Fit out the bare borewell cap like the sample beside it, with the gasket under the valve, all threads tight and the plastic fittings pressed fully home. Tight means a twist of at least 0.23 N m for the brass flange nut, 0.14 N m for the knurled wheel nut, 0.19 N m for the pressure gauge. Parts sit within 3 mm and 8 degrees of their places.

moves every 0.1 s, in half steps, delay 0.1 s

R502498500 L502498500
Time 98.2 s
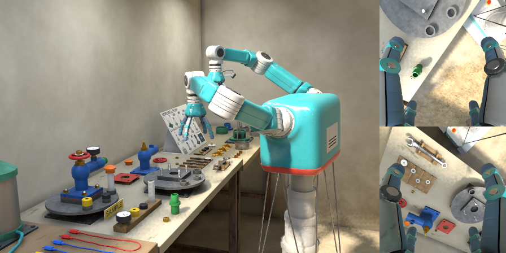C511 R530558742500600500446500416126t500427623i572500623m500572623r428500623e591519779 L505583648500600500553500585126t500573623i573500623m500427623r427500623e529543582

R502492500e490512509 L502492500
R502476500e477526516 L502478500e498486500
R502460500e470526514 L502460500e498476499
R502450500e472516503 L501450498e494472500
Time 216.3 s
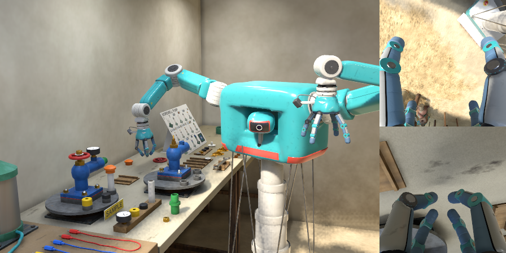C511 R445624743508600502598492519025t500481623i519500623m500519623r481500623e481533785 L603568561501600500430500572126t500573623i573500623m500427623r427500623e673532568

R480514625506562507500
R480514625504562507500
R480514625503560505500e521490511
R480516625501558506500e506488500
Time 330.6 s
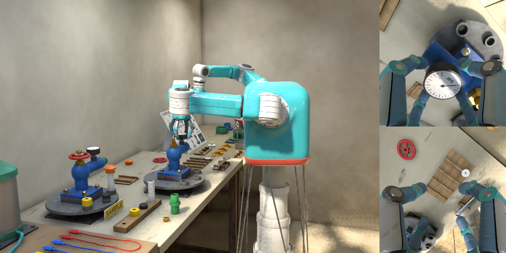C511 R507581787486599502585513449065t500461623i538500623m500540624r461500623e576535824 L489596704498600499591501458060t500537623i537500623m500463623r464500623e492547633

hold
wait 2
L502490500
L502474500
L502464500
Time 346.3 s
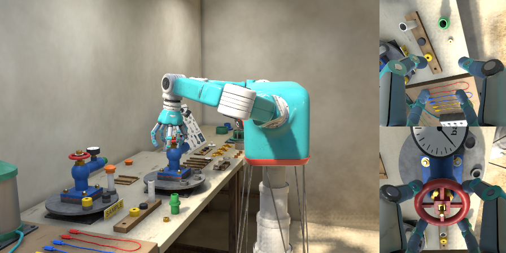C511 R481594684500600500539500408072t500456623i543500623m500541623r458500623e510545750 L480582599487599502599513509062t500538623i537500623m500462623r462500623e534537543

Rt500498500i502500500m500502500r498500500
Rt500497500i503500500m500503500r497500500
Rt500496500i504500500m500504500r496500500
Rt500493500i508500500m500510500r491500500
Rt500495500m500508500r493500500
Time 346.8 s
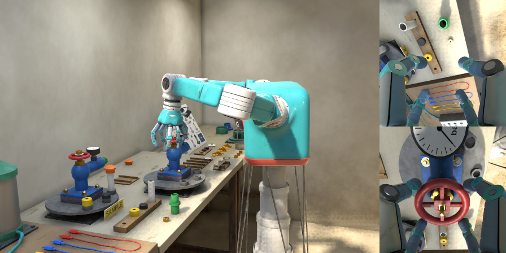C511 R481594684500600499539500408079t500452623i546500623m500545623r455500623e510545750 L480582599487599502599513509062t500538623i537500623m500462623r462500623e534537543

Ri504500500
hold
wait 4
R502496500
R502480500
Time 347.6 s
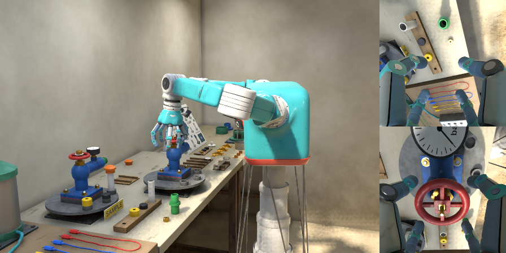C511 R481594684500600500539500408091t500447623i552500623m500552623r448500623e510545750 L480582599487599502599513509062t500538623i537500623m500462623r462500623e534537543

R500462500
R500454502
R502460501
R502476500
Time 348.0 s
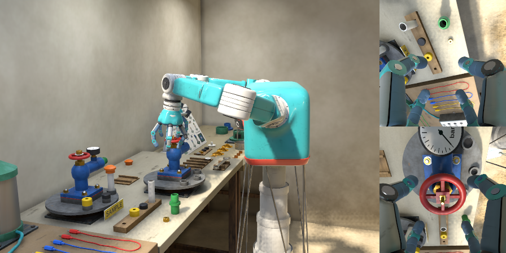C511 R481586684500600499539500408092t500447623i552500623m500552623r448500623e511541750 L480582599486599502599513509062t500538623i537500623m500462623r462500623e534537543

hold
hold
R502496500
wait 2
R502498500t500499500i503500500m500502500r497500500
Rt500494501i510500500m500507501r490500500
Rt500487501i528500495m500513501r472500495
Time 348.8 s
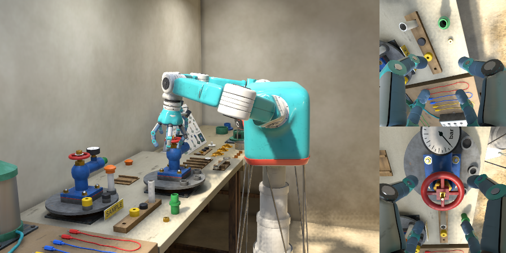C511 R481585684500600499539500408092t500447623i553500623m500552623r448500623e511540750 L480582599487599502599513509062t500538623i537500623m500462623r462500623e534537543

Rt500484500i538500488m500517500r465500490
Rt500486499i529500490m500514499r470500489
Ri518500491r482500490
Ri508500494
